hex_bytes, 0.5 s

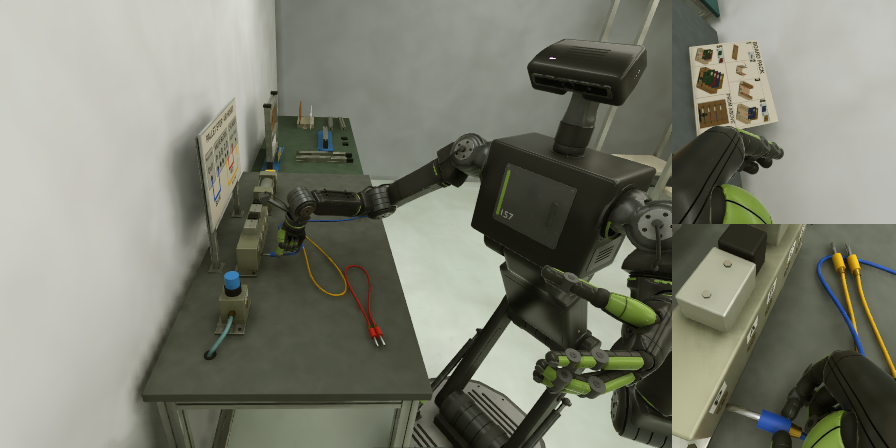R -145 662 954, -31 89 -33, 1 35 94, 3, tips 18 34 106, 18 58 107, 6 45 63, -10 43 56, -22 42 51. L 247 279 313, -94 -13 32, 34 -25 91, 96, tips 15 12 123, 21 -106 124, 4 -106 125, -13 -107 122, -28 -104 102. Base. Camera 1540, 2 49 87, 100 -4 0

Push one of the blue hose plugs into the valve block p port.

85A7FF81F800800800FFA800800800800800800800800800800800800800800800800800800800800800000800800800800800800800800800800800800800800800800800800
